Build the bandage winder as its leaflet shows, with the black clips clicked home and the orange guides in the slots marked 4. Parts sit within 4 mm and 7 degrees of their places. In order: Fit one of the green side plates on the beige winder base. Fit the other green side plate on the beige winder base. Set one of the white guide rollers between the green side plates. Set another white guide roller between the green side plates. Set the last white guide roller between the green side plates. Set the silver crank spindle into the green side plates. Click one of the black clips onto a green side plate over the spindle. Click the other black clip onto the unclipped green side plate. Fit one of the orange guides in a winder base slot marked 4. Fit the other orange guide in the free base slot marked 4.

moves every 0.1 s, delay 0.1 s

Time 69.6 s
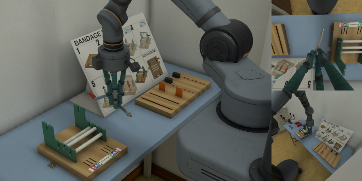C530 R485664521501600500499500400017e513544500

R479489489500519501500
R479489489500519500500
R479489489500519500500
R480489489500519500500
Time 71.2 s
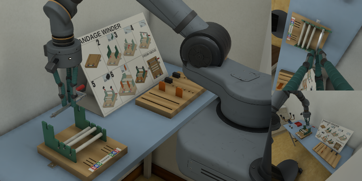C530 R451655503501600499409500458017e493546484

R498502498500503501500
R498501499
R498500500500501500500
hold
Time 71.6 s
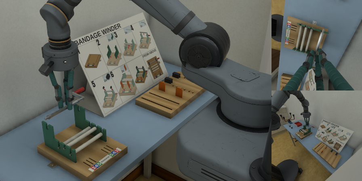C530 R449655502500600500407500462017e493547484

hold
hold
hold
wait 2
R501505500
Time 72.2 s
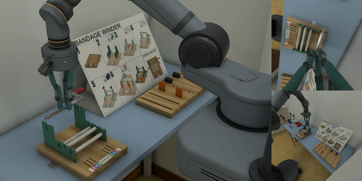C530 R449655502500600500407500463017e493546484

R501511500
R501516499
R500517500
R500515500
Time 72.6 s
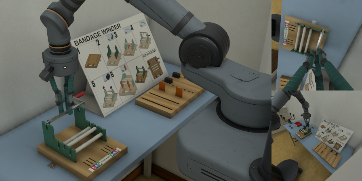C530 R450662502500600500407500463017e491550485

R500511500500500500500
R500506500
hold
hold
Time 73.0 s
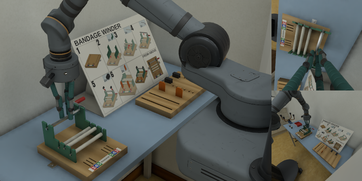C530 R449665502500600500407500463017e490552486

R500501500500500500510
R500501500500500500509
hold
hold
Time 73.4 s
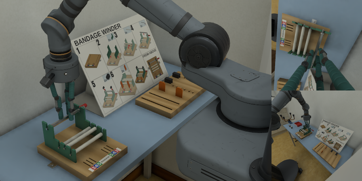C530 R449665502500600499407500463026e490552486

hold
hold
hold
hold
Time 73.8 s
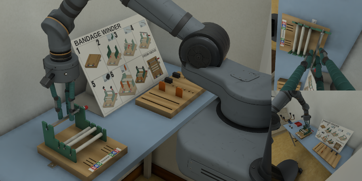C530 R449665502500600500407500463026e490552486

hold
hold
hold
hold
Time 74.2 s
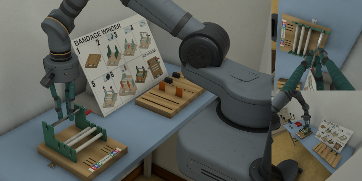C530 R449665502500600500407500463026e490552486

hold
hold
hold
hold
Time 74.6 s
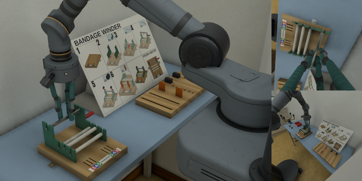C530 R449665502500600500407500463026e490552486

hold
hold
hold
hold
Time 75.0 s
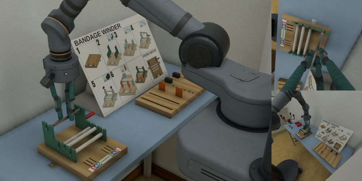C530 R449665502500600500407500463026e490552486

hold
hold
hold
hold
